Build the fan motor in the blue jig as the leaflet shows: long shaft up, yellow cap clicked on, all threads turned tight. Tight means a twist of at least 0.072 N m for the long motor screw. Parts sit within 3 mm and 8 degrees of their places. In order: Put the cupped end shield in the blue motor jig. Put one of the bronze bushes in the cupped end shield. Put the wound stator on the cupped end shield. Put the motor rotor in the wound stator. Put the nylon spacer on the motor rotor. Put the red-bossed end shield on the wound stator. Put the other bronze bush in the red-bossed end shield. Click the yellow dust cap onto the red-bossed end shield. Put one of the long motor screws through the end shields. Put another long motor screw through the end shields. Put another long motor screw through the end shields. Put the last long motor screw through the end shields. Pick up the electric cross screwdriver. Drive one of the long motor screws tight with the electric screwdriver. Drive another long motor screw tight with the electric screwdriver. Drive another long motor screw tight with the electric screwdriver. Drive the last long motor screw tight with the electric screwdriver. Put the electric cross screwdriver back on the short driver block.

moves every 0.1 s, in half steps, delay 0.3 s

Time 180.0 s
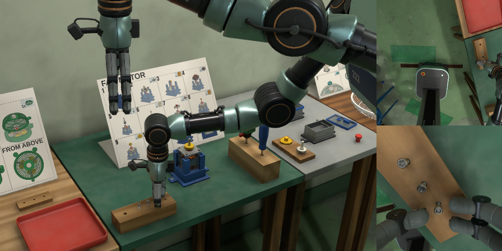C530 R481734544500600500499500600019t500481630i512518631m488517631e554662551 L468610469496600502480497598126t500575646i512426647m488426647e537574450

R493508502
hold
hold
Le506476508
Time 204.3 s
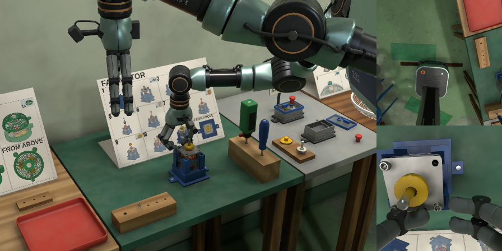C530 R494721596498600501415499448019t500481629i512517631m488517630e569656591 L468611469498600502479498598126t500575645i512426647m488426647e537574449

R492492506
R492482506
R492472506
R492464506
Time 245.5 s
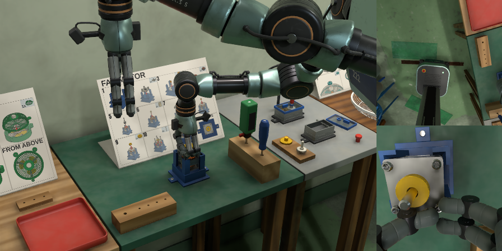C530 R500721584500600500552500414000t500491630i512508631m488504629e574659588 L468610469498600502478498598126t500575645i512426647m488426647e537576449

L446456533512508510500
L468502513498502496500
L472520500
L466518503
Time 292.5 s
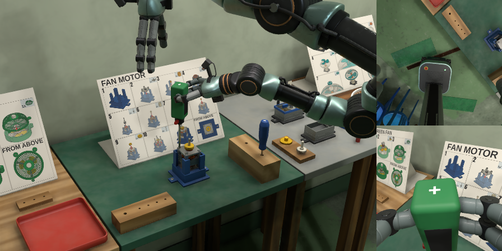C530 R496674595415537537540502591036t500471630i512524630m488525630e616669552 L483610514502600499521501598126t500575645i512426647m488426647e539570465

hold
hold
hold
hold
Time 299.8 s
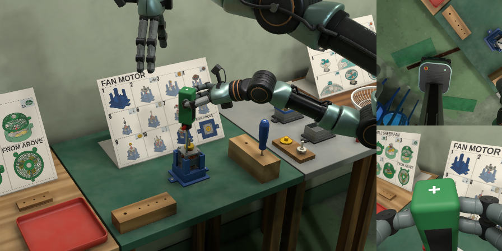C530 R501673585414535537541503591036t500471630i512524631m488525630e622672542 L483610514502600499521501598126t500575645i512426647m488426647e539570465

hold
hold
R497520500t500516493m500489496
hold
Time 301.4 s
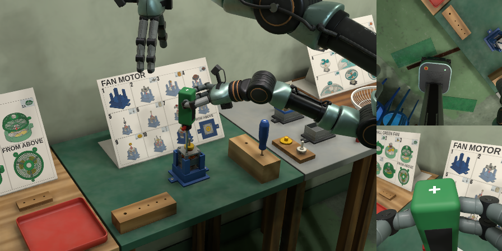C530 R501674585414535537540503591036t500471630i512524631m488525630e622672542 L483610514502600499521501598126t500575645i512426647m488426647e539570465

hold
hold
hold
hold
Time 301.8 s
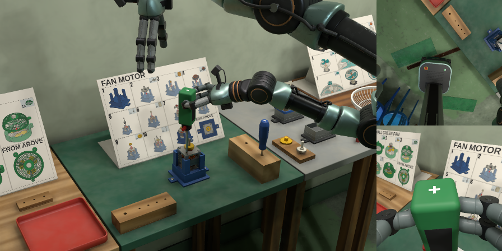C530 R501674585414535537541503591036t500471630i512524631m488525630e622672542 L483610514502600499521501598126t500575645i512426647m488426647e539570465

hold
hold
hold
hold
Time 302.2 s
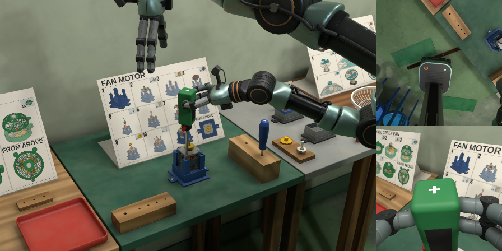C530 R501674585414535537541502591036t500471630i512524631m488525630e622672542 L483610514502600499521501598126t500575645i512426647m488426647e539570465

hold
hold
hold
hold
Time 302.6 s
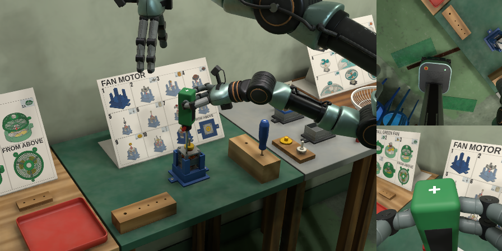C530 R501674585414535537541502591036t500471630i512524631m488525630e622672542 L483610514502600499521501598126t500575645i512426647m488426647e539570465

hold
hold
hold
hold
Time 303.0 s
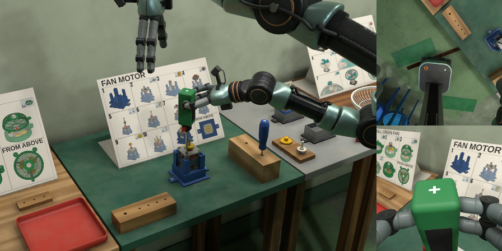C530 R501674585414535537540502591036t500471630i512524631m488525630e622672542 L483610514502600499521501598126t500575645i512426647m488426647e539570465

hold
hold
Ri500487493
hold
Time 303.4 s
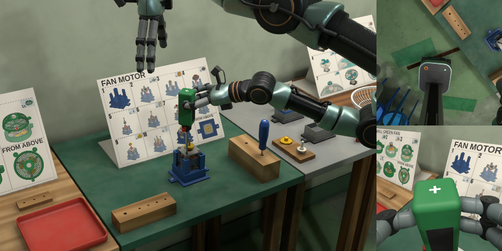C530 R501674585414535537540502592037t500472629i512525631m488526631e622672542 L483610514502600499521501598126t500575645i512426647m488426647e539570465

hold
hold
hold
hold
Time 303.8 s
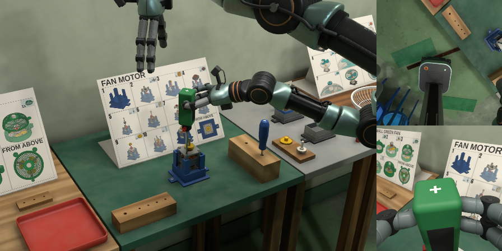C530 R501674585414535536539502592037t500472629i512525631m488526631e623672543 L483610514502600499521501598126t500575645i512426647m488426647e539570465

hold
Rt500513496i500485492m500484494
hold
R498518499497506497500
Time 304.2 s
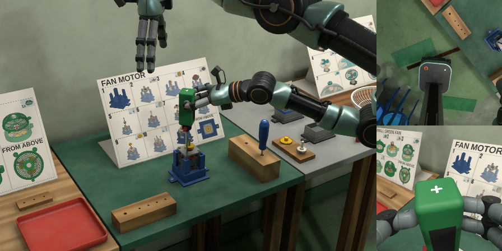C530 R501674585413535536539502592038t500472628i512526632m488528632e623672543 L483610514502600499521501598126t500575645i512426647m488426647e539570465

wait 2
R497512500
R497506500497504497500
R497506500498498499500
R497506500497490500500
R497506500497484500500
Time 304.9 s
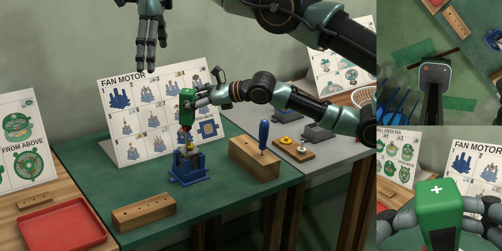C530 R501674585414536536539502592037t500472628i512526632m488527632e623672543 L483610514502600499521501598126t500575645i512426647m488426647e539570465

R497504500500484500500
R496502499500490500500
R496498499
R496486499t500515494m500488496
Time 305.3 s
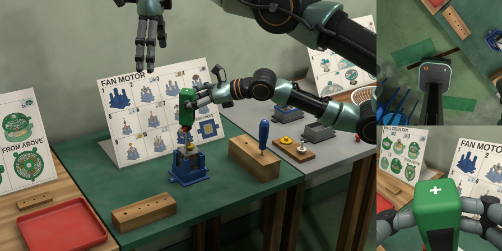C530 R501674586411536527530502596036t500471630i512524630m488525631e625671550 L483610514502600499521501598126t500575645i512426647m488426647e539570465

R499470502500504500500
R510462506500510497500
R527464515497518495500
R545470525496526492500
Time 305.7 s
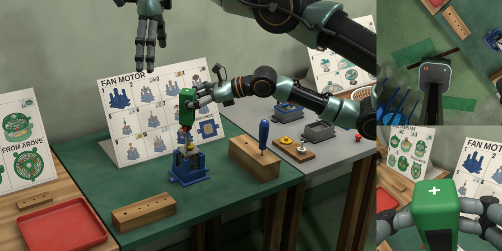C530 R501672586410537524527503596036t500471630i512524630m488525630e625670552 L482610514502600499521501598126t500575645i512426647m488426647e539570465

R558476533496532492500
R567484538498536493500
R570494541500538494500
R572504545500538497500
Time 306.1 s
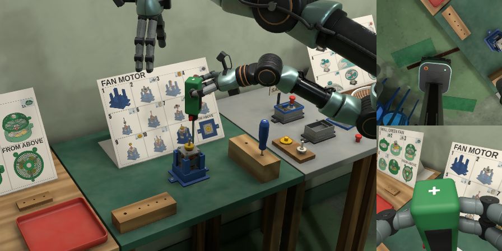C530 R509665590416541535540503592036t500471630i512524630m488525630e628670554 L482610514502600499521501598126t500575645i512426647m488426647e539570465

R573512546503538500500
R576522549504540501500
R576530549506538502500
R573540546507536504500
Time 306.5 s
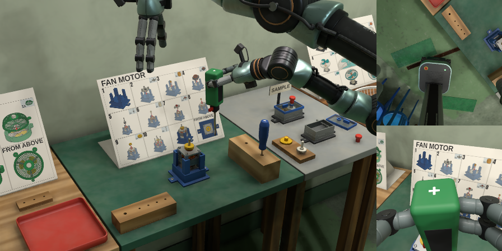C530 R528664601431544557565503576036t500471630i512524630m488525630e637669557 L483610514502600499521501598126t500575645i512426647m488426647e539570465

R570546541508534506500i500488495
R557550532508528506500
R540548524507520504500
R519542511504512501500
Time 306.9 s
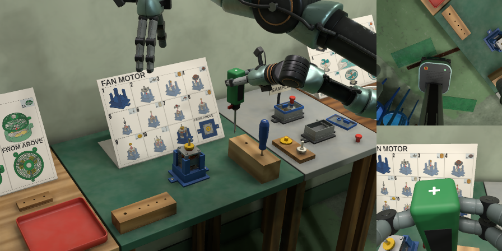C530 R543670611445541573580502559036t500471630i512524630m488525630e649667559 L483610514502600499521501598126t500575645i512426647m488426647e539570465

R504534501
R498520496
hold
R495504496
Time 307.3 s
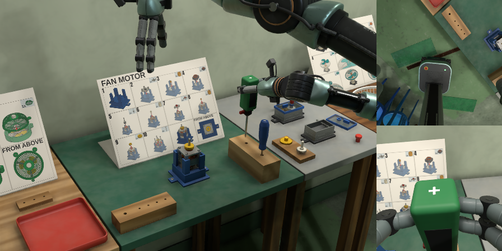C530 R551679616453536581587503549036t500471630i512524630m488525630e653666556 L483610514502600499521501598126t500575645i512426647m488426647e539570465

hold
R495504496
R497512497498500499500
R497520497496500499500
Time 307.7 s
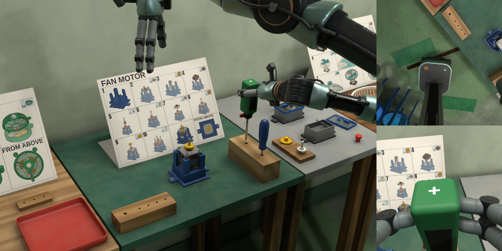C530 R551680616454536581587502549036t500471630i512524630m488525630e653667556 L483610514502600499521501598126t500575645i512426647m488426647e539570465

R497522497
R498520496
R498516496t500516493i500489496
hold
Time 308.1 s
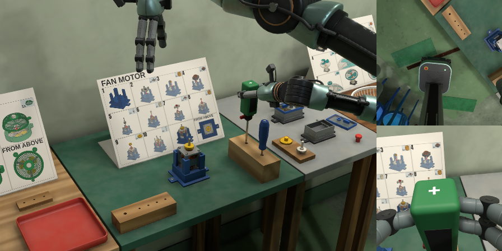C530 R551682616454538580587503549036t500471630i512524630m488525630e653666556 L483610514502600499521501598126t500575645i512426647m488426647e539570465

hold
hold
R495518496
R495534496
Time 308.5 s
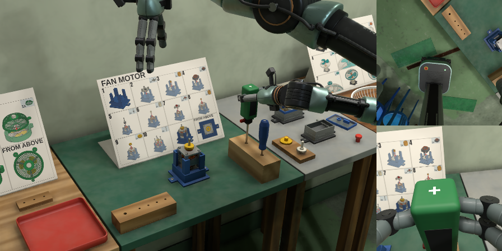C530 R552685616454538580587503549036t500471630i512524630m488525631e653667556 L483610514502600499521501598126t500575645i512426647m488426647e539570465

R497550497
R497556497
R497552497
R497536497
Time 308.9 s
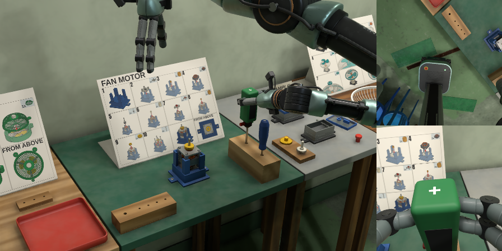C530 R552692616454538580587503549036t500471630i512524630m488525631e653667553 L483610514502600499521501598126t500575645i512426647m488426647e539570465

R497520497
hold
hold
R497504497t500512495i500491497m500491497
